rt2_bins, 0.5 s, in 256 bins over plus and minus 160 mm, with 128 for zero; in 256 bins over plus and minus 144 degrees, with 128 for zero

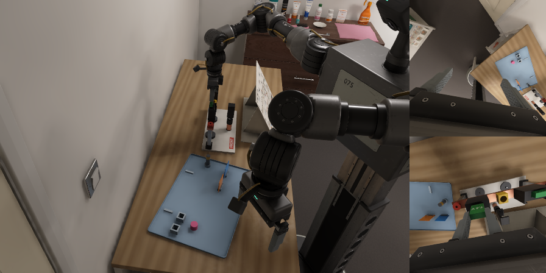R 254 -656 1054, 0 0 -100, -54 -84 0, 33. L 608 177 1339, 0 0 -100, 0 -100 0, 110. Base. Camera 929 482 1952, -37 -65 -66, -89 46 5

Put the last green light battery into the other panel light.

0 128 128 121 128 128 128 204 128 128 128 128 128 128 0 128 128 128
